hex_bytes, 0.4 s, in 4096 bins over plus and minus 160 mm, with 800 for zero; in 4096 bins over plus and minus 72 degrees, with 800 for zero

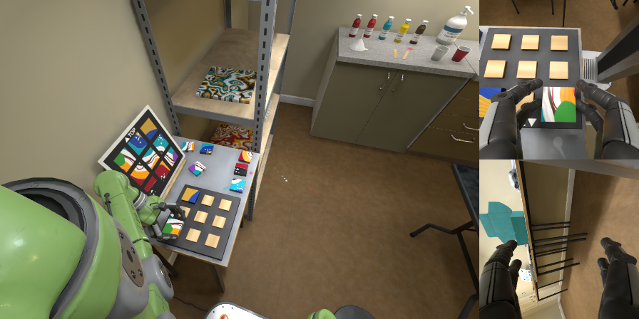R 230 914 -209, -7 36 -93, 3 93 36, 126, tips 18 -74 147, 18 74 147, -18 74 147, -18 -74 147. L -222 739 299, 54 83 -15, -27 1 -96, 51, tips 18 34 147, 18 -34 147, -18 -34 146, -18 35 147. Base. Head 20 51. Camera 1654, 0 78 63, 100 0 0

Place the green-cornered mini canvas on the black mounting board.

8008008008008008000008008008008008008008008008008008008007B57FF8617F58057F99758008008008008008008008008008007F37F8800800800800800
